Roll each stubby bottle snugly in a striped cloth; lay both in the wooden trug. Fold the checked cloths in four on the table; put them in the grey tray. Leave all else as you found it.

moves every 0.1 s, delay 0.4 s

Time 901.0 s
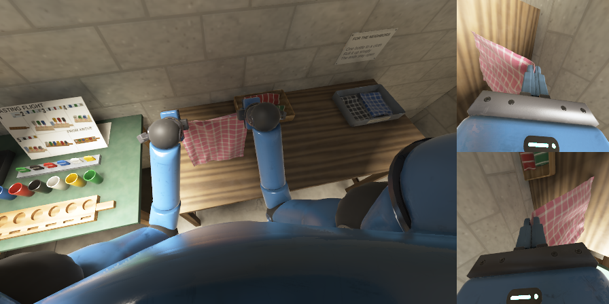C562 R521636364485570570514572432006e549654273 L459636351486569571486428568002e456653255

hold
hold
hold
hold
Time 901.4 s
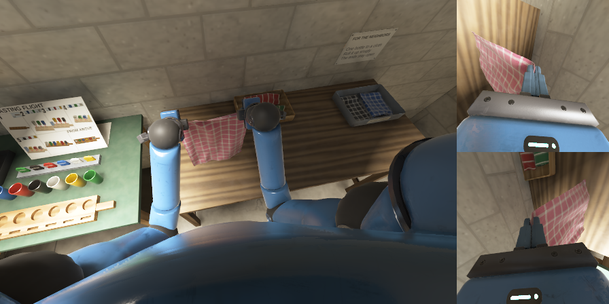C562 R521636364485570570514572432006e549654273 L459636351486569571486428568002e456653255

hold
hold
hold
hold
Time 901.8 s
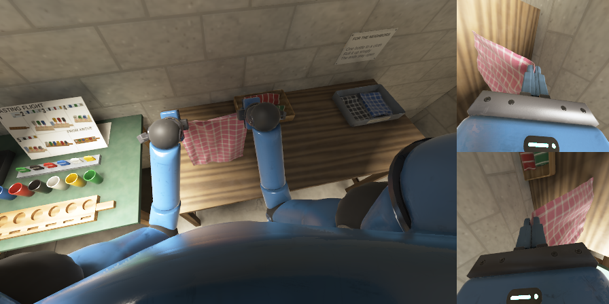C562 R521636364485570570514572432006e549654273 L459636351486569571486428568002e456653255

hold
B499497500
B498494500
B497490500
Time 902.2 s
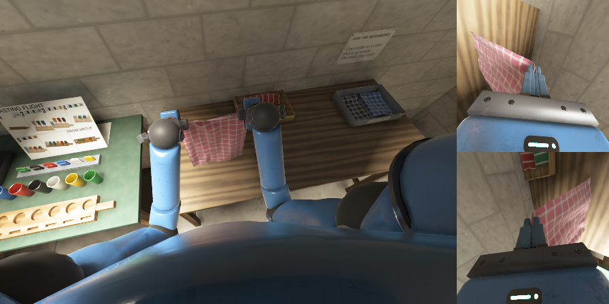C562 R521636364485570570514572432006e549654273 L459636351486569571486428568002e456653255

B496487500
B495483500
B494480500
B493478500
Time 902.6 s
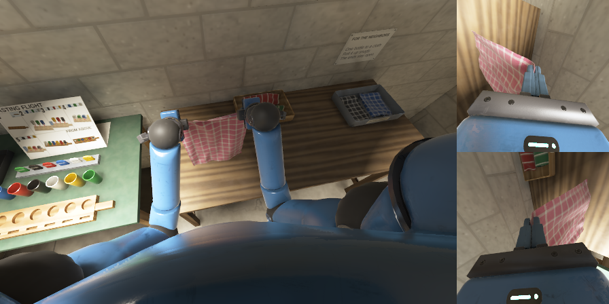C562 R521636364485570570514572432006e550654273 L460636351486569571486428568002e457653255

L501499500 B492475500
B491472500
B490469500
B489467500
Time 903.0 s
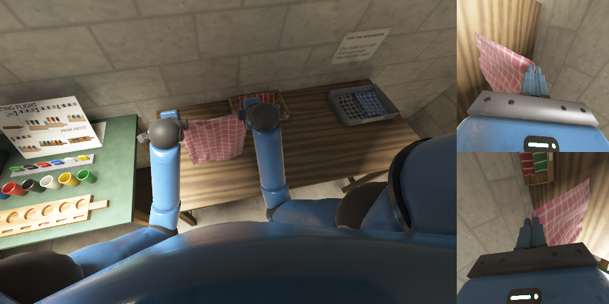C562 R521636364485570570514572432006e548654273 L459636351486569571486428568002e455653256

B489464501
B488462501
B487460500
B487458500
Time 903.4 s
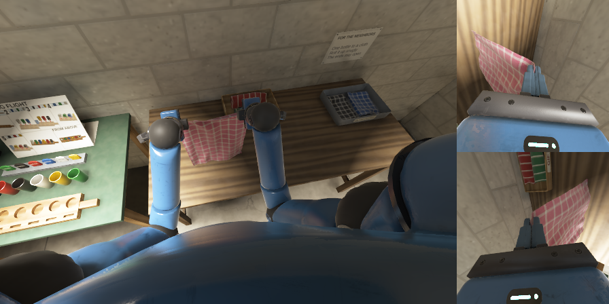C562 R521636364485570570514572432006e548654273 L460636351486569571486428568002e455653256

B487456500
B486454500
B485452500
B484451500
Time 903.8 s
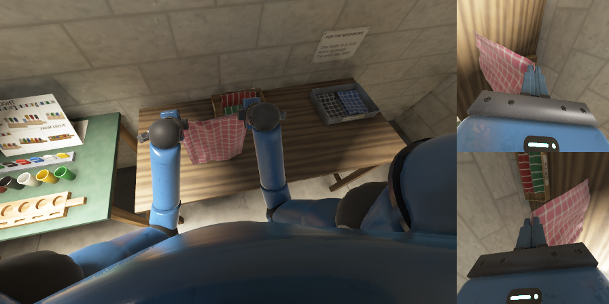C562 R521636364485570570514572432006e547654273 L459636351486569571486428568002e454653256

B484450500
B484450500
B484449501
B484449501
